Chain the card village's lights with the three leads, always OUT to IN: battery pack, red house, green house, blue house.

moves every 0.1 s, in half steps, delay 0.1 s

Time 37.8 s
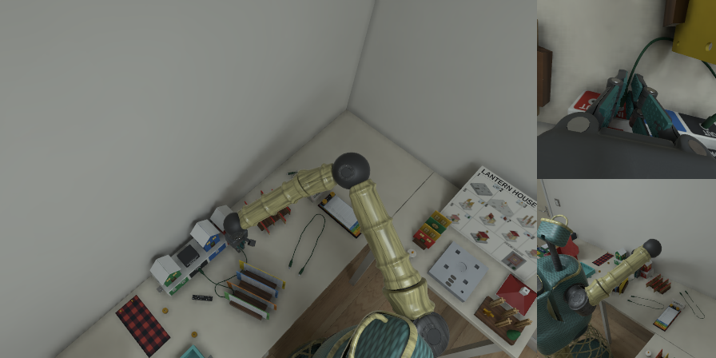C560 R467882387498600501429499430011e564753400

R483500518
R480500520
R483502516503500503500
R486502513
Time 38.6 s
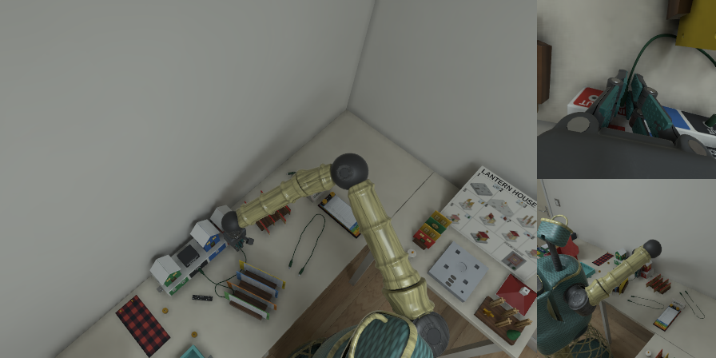C560 R466882388498600502429500430010e564754400

hold
hold
R498498499500500500515
hold
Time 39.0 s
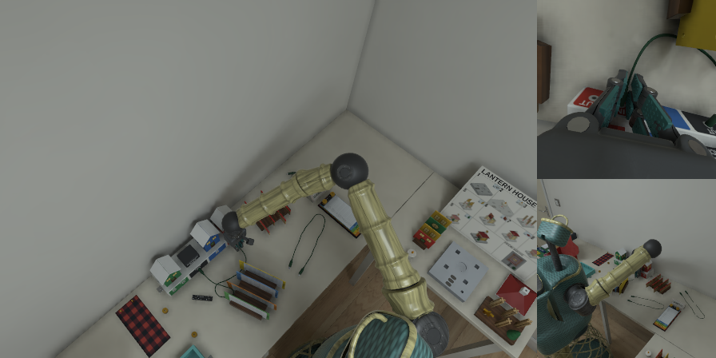C560 R466882388498600502429500430015e564754400

hold
R500500500501500502500
hold
hold
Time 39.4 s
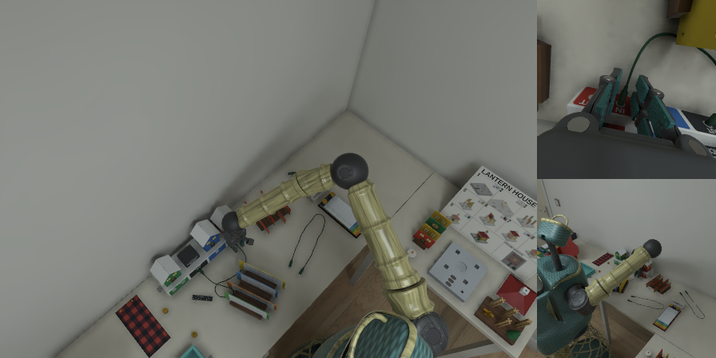C560 R466882388497600502429499430026e564753400

R502486499
R503464497
R506434493500500500514e523460490
R511410490e533444486
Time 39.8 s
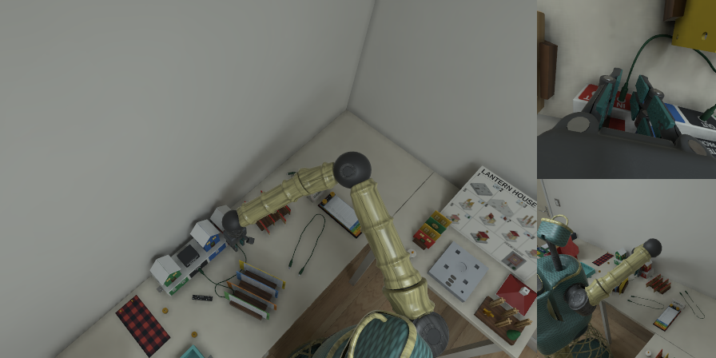C560 R466875388497600502429499430029e567749399

R515410491513504505500e532422471
R514434495534510519500e510390437
R513458497544514530500e490378411
R514468495530514535500e501402424
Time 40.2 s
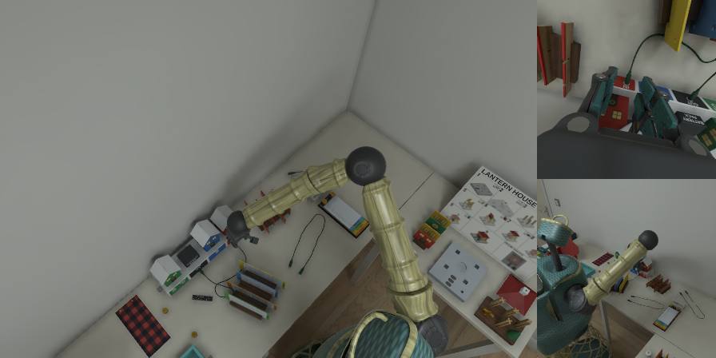C560 R469860387485596523424503435040e570727387

R518474496515514537500e519434451
R522478502509514537500e533458476
R525480498499514543500e564488515
R527480493487516548500e596516550
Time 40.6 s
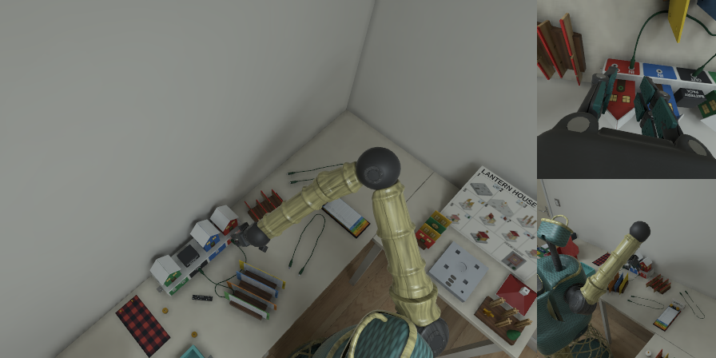C560 R474855386461586533419485443040e578717382

R532482496474518551500e620540571
R540486498463518548500e634554572
R543490495454516542500e641566568
R547490494443514535500e643566554
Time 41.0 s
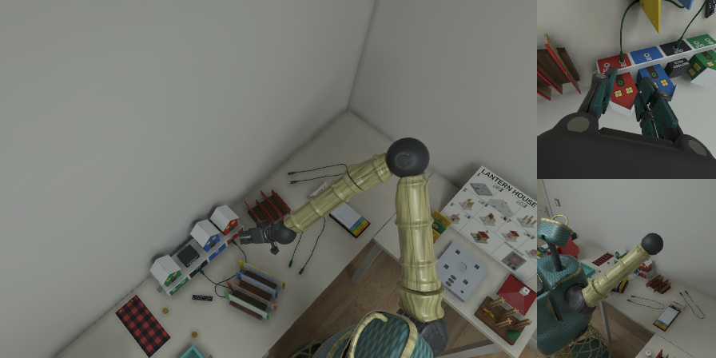C560 R482851385436575519425445463040e606728396

R555492496434510530500e644566542
R561498497427506524500e638570532
R563502498425502520500
R560506499424498513500
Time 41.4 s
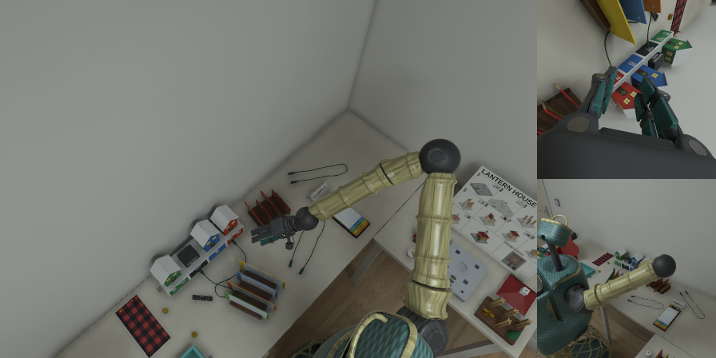C560 R495851384423563487436423503040e635742404

R560510501424496507500
R561514504427490495500
R565518505432484484500
R569522506440480470500
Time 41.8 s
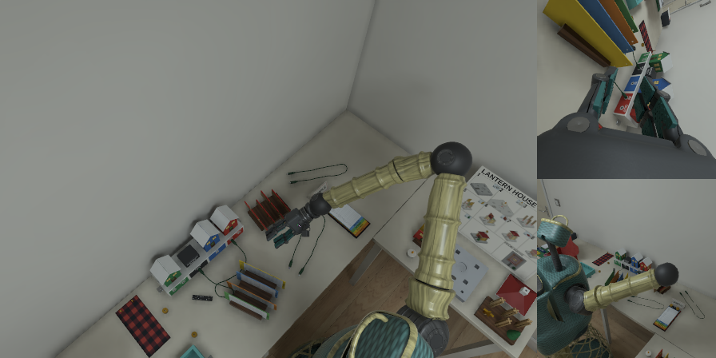C560 R510853384427547451433437539040e636740402

R573526507448478455500e390448486
R569532504459476444500e389464490
R562540500469474436500e375474488
R538552487481476445500
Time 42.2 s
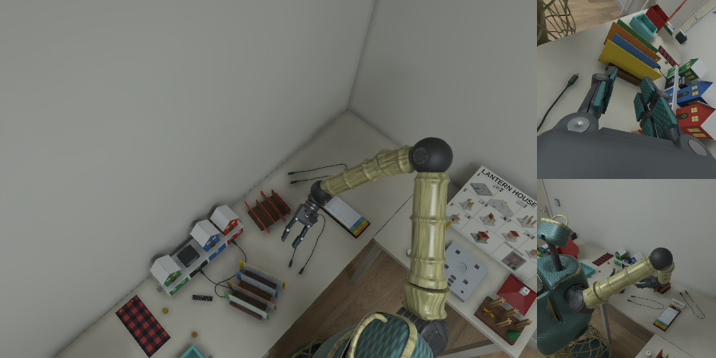C560 R526860384456550425410481540040e614732400

R512562476491482463500
R496558474499490479500
R495544480
R497524489
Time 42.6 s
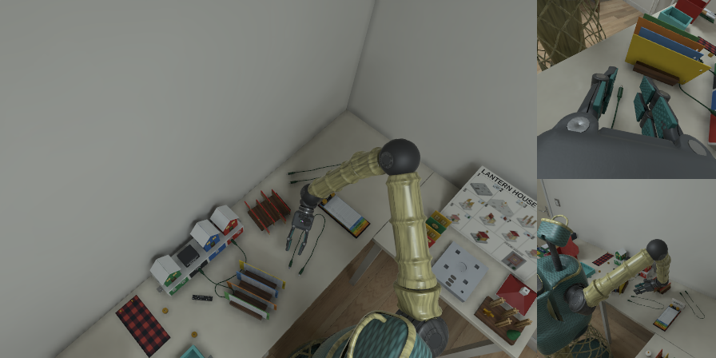C560 R527872379472554421405500533040e596736400

R497510495500500500500
R496502499
hold
R500500500
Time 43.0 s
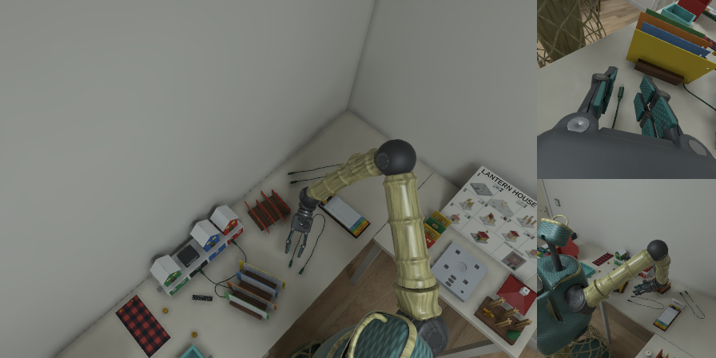C560 R526873378473554420405500533040e595737401

hold
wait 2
R497518489500500500492
R493536478
R492546475
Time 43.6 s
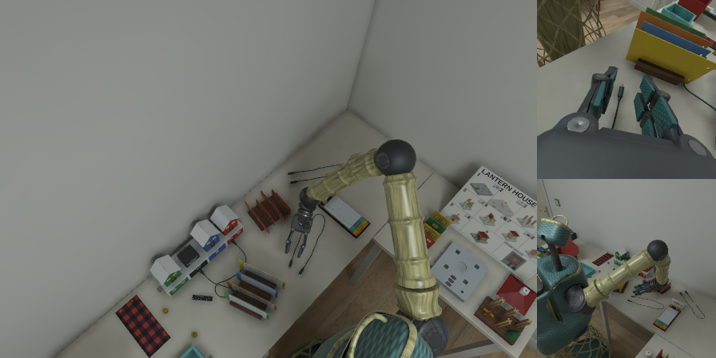C560 R526876377473554421405500533036e594740402

R493542480
R496534484
R497526489502500501500
hold
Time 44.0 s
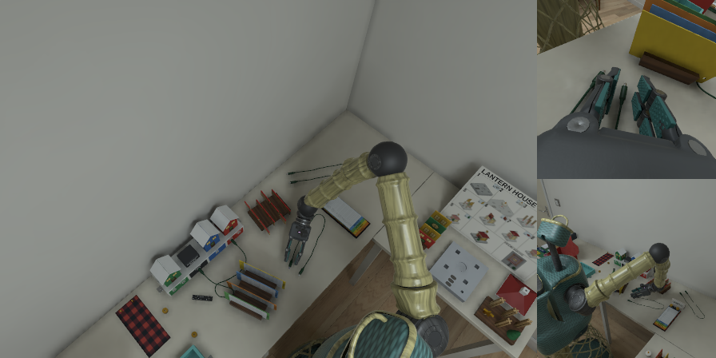C560 R525885373473554420405500532032e591746405

R499504498
hold
R500502500500500500494
hold
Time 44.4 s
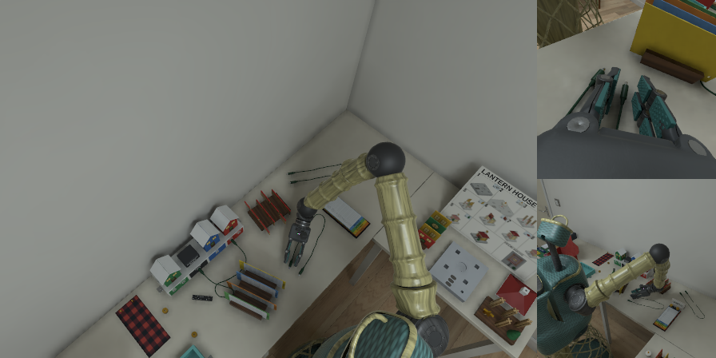C560 R525886373473554421405500532032e590746405

R498504499
hold
R498504499502500501490
R498504499502500501490
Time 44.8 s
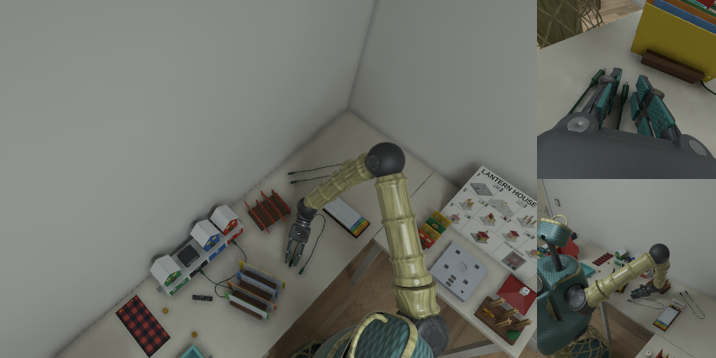C560 R525886373473554420405500532023e590746405

R498504499500500500491
R498504499500500500492
R498502499500500500494
R498502499501502502494
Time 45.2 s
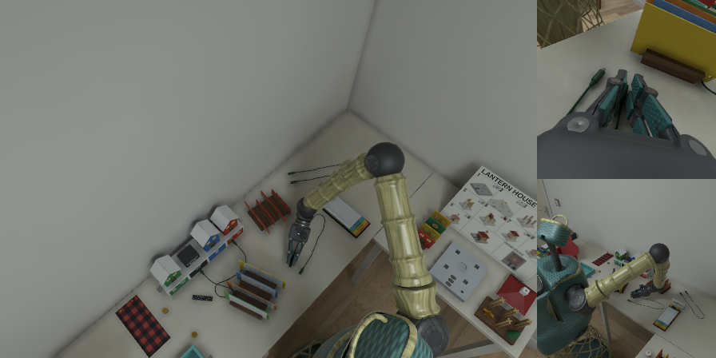C560 R525886373474554420405501532011e590746405

R498502499501502502494
R498502499500500500500
hold
hold
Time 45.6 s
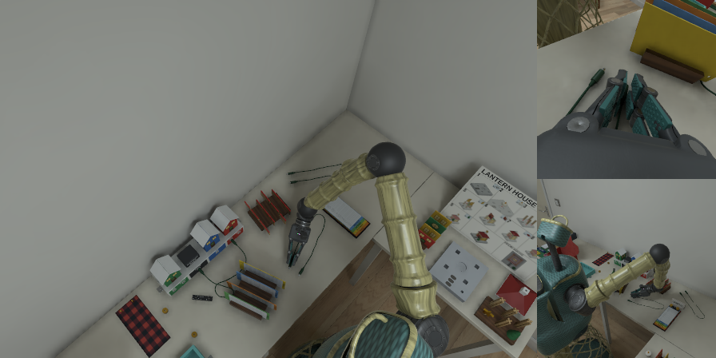C560 R525886373473554421405500532011e590746405

R500476500
R498452499502504501500
R487444503505522497500
R474452506510542494500
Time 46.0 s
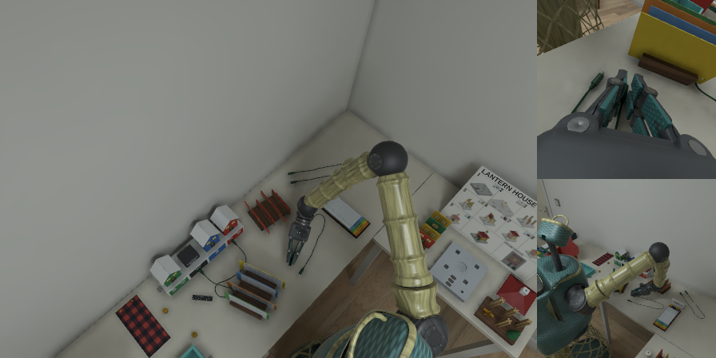C560 R524879373470555422407500535011e595738402

R464470511510552494500
R459486514510554494500
R459494516510554492500
R459494514508554492500
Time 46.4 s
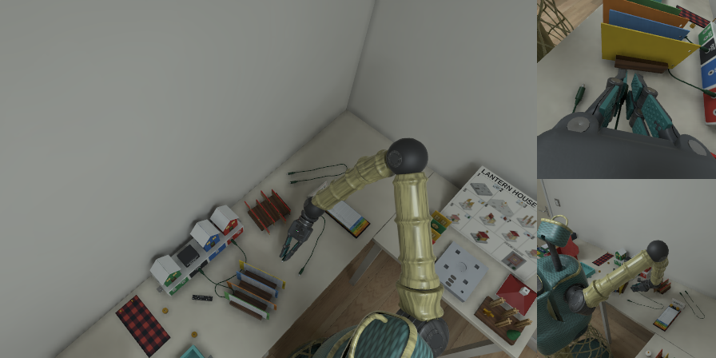C560 R516874375447563442426500568011e606732400

R462494513506554493500
R463496513503554495500
R472498513503544497500e596570536
R479498509502534499500e601594539
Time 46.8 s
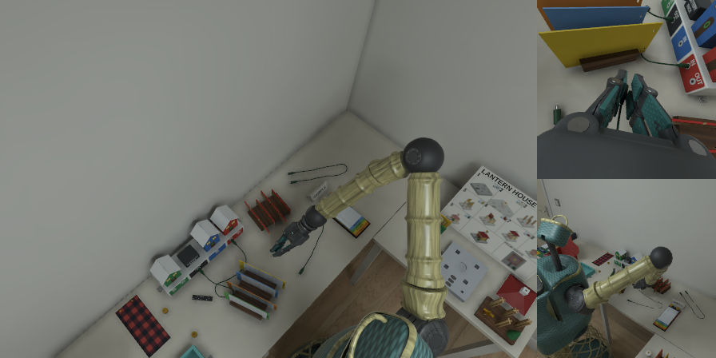C560 R508873378433568469458500591011e622741405

R480498505500530500500e611624543
R482496506500528500500
R483496510499528502500
R482496512501530502500e571638521
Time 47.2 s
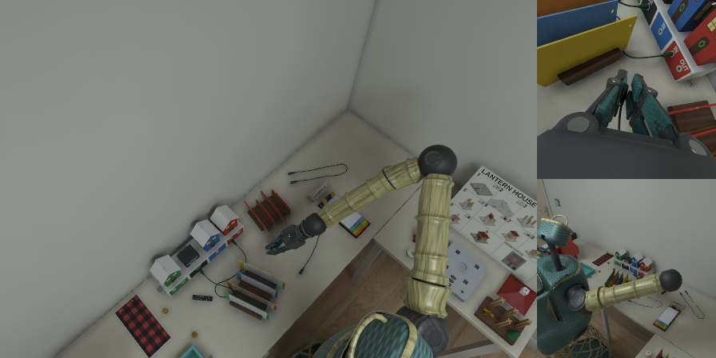C560 R504873379429569484479500598011e643768412

R482496512501530502500e544608514
R477496510501534504500e515588512
R470498511500544506500e486572515
R463496513502552509500e464570518
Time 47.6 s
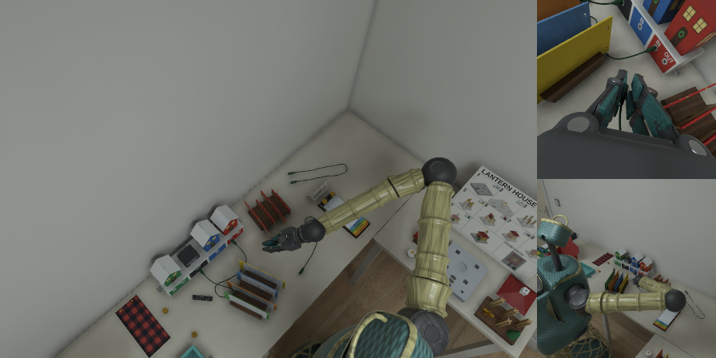C560 R499872382427568502503500600011e646786415

R461494515503556511500e449570520
R459496514505556512500e431574519
R459500514505554512500
R457512516507554512500
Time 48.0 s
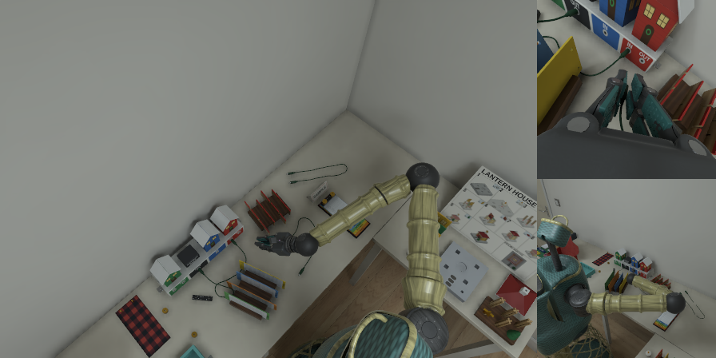C560 R491872385429562533542500591011e632801419

R456520517509554513500
R459532514510544511500
R466532512507522506500
R476526506502506501500
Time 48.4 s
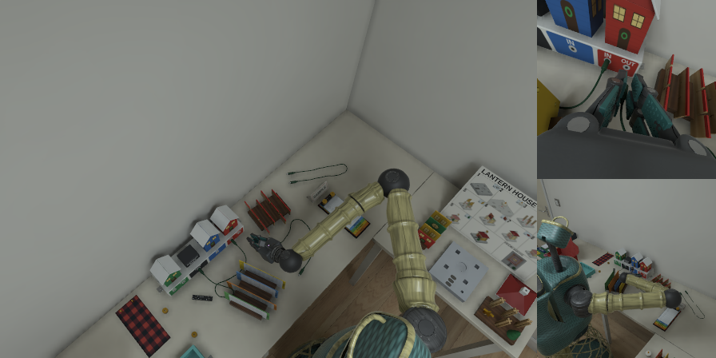C560 R483876389440555559570500571011e612813420

R489516503
R496506501500500500500
hold
R499500498
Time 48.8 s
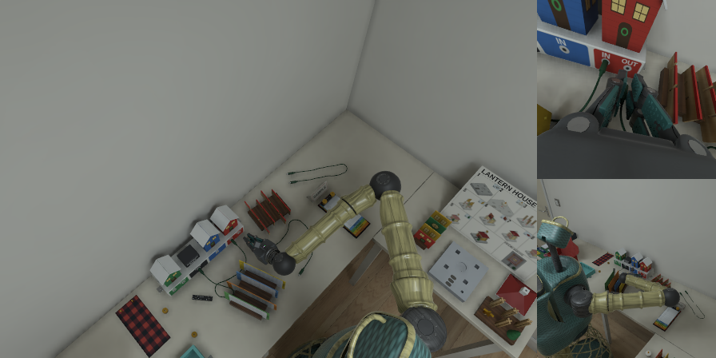C560 R481879390441554560571500570011e611814420

hold
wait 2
R496504501
R488506507
R474504522
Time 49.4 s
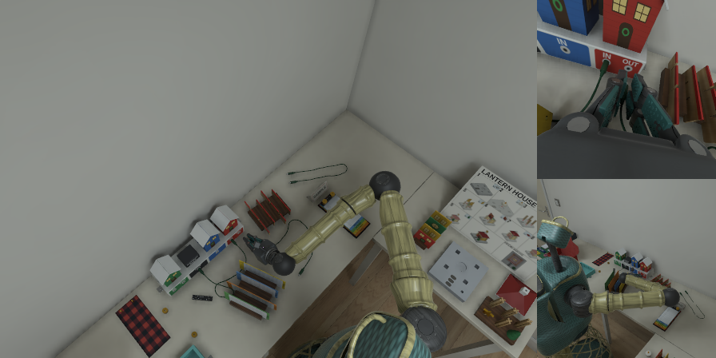C560 R480880390441554560571500570011e610814420

R464502534
R472500528
R486498515
R494498509
